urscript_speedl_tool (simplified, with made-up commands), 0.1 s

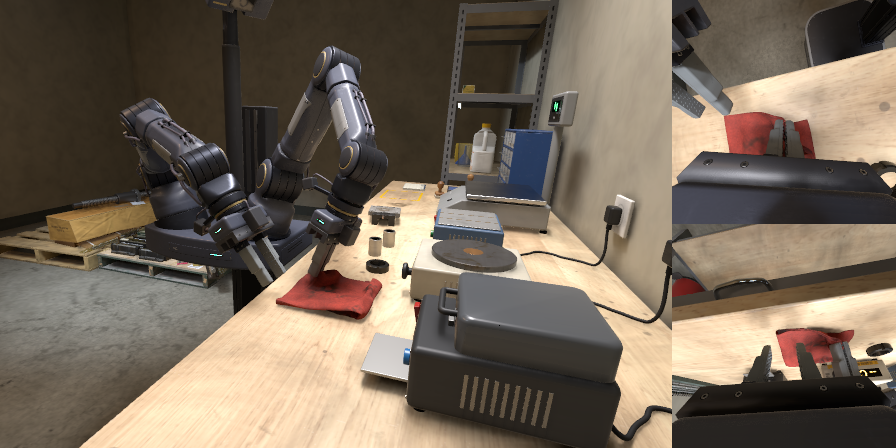R -104 269 624, 56 79 -23, 38 0 93, 35. L -29 287 696, -36 93 2, 54 19 82, 3. Camera 321, 1 27 96, 100 -3 0

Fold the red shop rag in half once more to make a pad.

right: speedl(in_tool([-0.001, 0.002, 0.005, 0.00, 0.00, 0.00]), a=5)
right: rq_move(174)
left: speedl(in_tool([0.000, 0.000, 0.000, 0.01, 0.01, 0.04]), a=5)
left: rq_move(249)
